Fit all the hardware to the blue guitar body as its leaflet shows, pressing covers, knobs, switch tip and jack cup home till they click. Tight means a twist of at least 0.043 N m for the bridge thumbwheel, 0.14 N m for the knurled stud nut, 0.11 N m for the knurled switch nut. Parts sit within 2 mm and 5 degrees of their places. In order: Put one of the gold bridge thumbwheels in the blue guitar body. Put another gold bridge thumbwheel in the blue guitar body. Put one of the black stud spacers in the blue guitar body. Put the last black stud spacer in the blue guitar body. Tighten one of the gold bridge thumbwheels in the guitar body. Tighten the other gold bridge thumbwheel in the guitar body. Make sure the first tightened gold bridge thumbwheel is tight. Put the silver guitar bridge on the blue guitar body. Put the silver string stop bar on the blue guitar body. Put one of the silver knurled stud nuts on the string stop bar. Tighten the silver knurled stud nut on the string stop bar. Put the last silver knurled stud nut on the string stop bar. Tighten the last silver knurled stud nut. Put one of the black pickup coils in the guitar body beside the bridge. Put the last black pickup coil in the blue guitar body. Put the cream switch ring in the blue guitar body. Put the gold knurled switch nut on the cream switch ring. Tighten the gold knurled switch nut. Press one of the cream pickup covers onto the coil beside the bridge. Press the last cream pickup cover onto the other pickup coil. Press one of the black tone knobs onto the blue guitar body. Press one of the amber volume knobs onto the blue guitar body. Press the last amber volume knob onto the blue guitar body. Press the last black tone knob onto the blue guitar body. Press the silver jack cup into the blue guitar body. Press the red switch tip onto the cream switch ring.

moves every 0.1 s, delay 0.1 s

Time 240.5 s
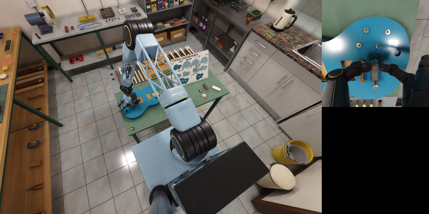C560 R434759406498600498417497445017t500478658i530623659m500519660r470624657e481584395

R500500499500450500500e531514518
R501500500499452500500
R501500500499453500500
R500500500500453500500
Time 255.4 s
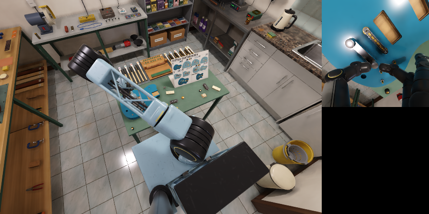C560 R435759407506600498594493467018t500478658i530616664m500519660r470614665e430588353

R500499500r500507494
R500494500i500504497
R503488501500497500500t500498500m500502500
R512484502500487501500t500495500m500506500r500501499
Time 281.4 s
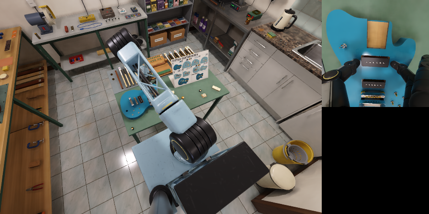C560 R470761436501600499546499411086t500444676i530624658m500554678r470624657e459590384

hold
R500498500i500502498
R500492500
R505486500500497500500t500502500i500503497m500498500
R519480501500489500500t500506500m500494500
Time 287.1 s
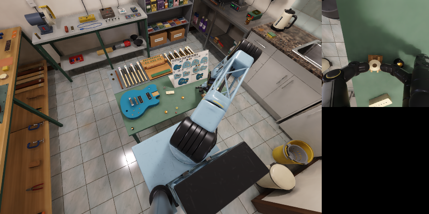C560 R614773445500600500463500593025t500473658i530614666m500522660r470616664e604604388

R493474497
R484466495
R466464491
R449470485e470458506
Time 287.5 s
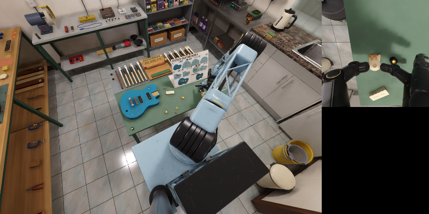C560 R607761444500600500463500593025t500473658i530614666m500522660r470616664e599590388

R438477483499501500500e461463511
R435482483e454468514
R433487484e451474515
R432490486499501500500
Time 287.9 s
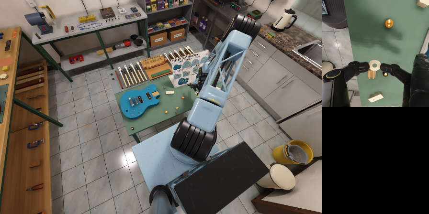C560 R581753437500600500464500593025t500473658i530614666m500522660r470616664e581576393

R430493489
R430495492
R429498496
R430499500
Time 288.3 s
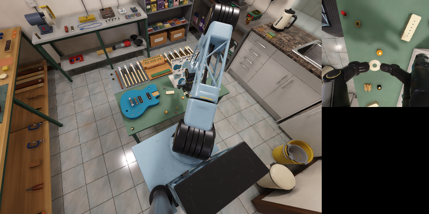C560 R553751433500600500465500594025t500473658i530614666m500522660r470616664e558571399

R430500505499501500500
R430500509
R431500514
R433500518
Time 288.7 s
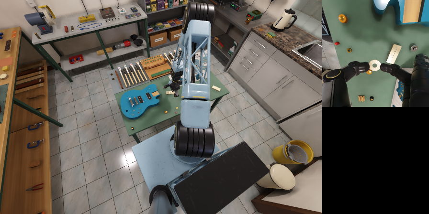C560 R525751436500600499466501594025t500473658i530614666m500522660r470616664e535572402

R434500521500500500500
R434500525
R435500528500501500500
R437501530e466519503
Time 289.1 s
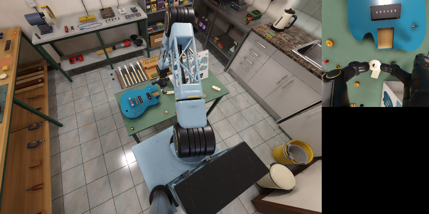C560 R498751446501600498467502594025t500473658i530614666m500522660r470616664e517576403

R439504532
R443508531
R451514527
R463517520501501501500
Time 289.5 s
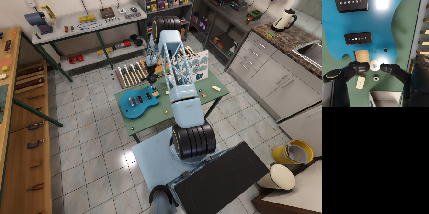C560 R475754458501600498467502594025t500473658i530614666m500522660r470616664e504588405

R481517512
R494514505
hold
hold
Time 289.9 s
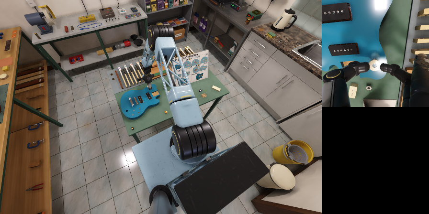C560 R469760461500600498468502595025t500473658i530614666m500522660r470616664e501595406

hold
hold
R501501500501500500500
R500501500501500499500
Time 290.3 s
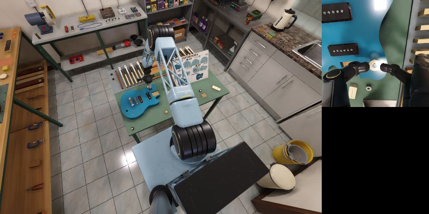C560 R469760461500600499468501595025t500473658i530614666m500522660r470616664e501594405

R500501499502500498500
R500502499
R500504499
R501505500
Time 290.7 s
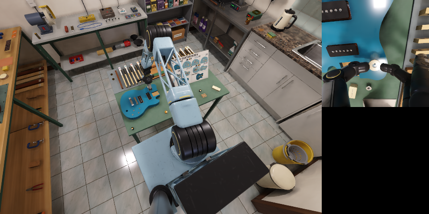C560 R470761461502600501468500595025t500473658i530614666m500522660r470616664e499595405

R500505501
R500505500
R500504500
R500504500
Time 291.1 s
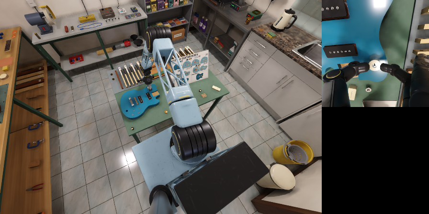C560 R470763461502600501468500595025t500473658i530614666m500522660r470616664e498596405

R500504500
R500504499
hold
R500501500
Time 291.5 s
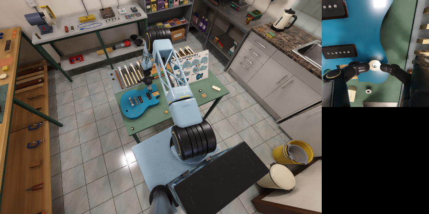C560 R470764461502600501468500595025t500473658i530614666m500522660r470616664e498598405

R500502500
hold
R500502500
R500503500
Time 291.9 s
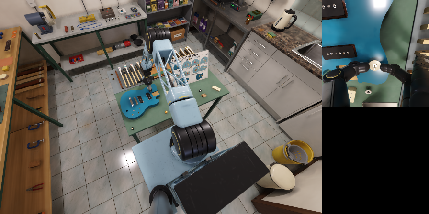C560 R470765461502600501468500595025t500473658i530614666m500522660r470616664e498598405

R500503500
R500503500
R500502500
hold
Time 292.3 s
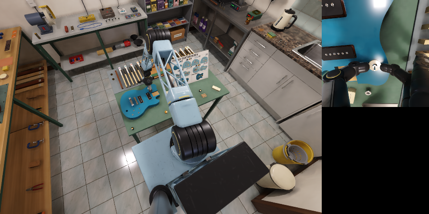C560 R469766461502600501468500595025t500473658i530614666m500522660r470616664e498599406

hold
Ri500505496m500497499
Rt500501500i500503498m500499500
Rt500499500i500501500m500501500
hold
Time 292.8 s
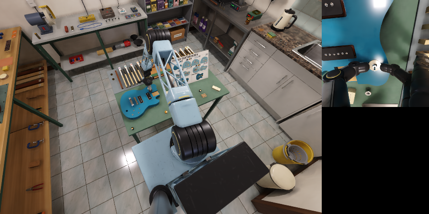C560 R469766461502600501468500595025t500473658i530615665m500522660r470616664e498599406

Ri500499501
Rt500498500i500498502m500502500
Rt500497500i500504497m500505500r500504497
Rt500498500i500507494m500504500r500506495
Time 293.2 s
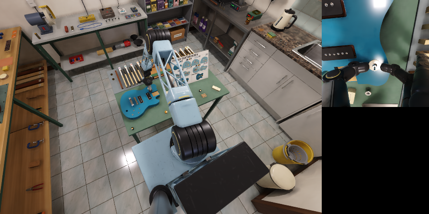C560 R469766461502600501468500595028t500472658i530614666m500523660r470616664e498599406

Ri500509492r500507494
Ri500508493r500505496
Ri500508493r500504497
Ri500508493
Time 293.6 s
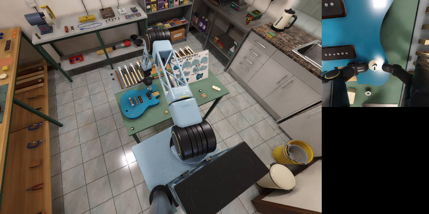C560 R469766461502600501468500595033t500471658i530618663m500527660r470623658e498599406

Ri500505496
Ri500503497
hold
hold
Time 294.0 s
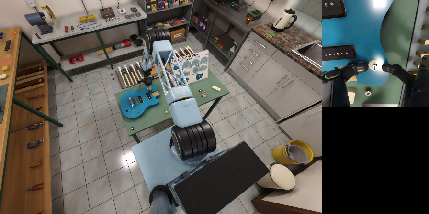C560 R469766461502600501468500595033t500470658i530623658m500527660r470625657e498599406

R500496500
R500490499t500501500m500499500
R508483493500499500500t500504500m500496500
R521479484t500505500m500494500
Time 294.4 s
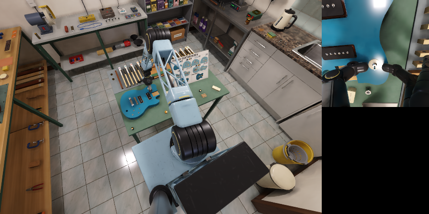C560 R470764461502600501468500595032t500471658i530624657m500526660r470625657e498595405

R537480473501498500500t500505500
R550485463501497501500t500501500m500499500
R556491457501497501500t500500499i500498502m500498499r500498501
R559496456500497501500i500501500m500499500r500500499
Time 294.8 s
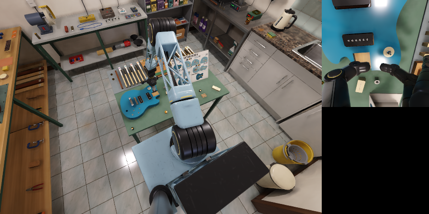C560 R486757449501600503464498593023t500475658i530624657m500522660r470625657e507581403

R559500456500496501500m500499499r500501499
R559502456500497501500t500501500i500498502m500498499r500499501
R559505456500497501500i500499500m500501500r500501500
R559508455500497501500m500499500r500499501
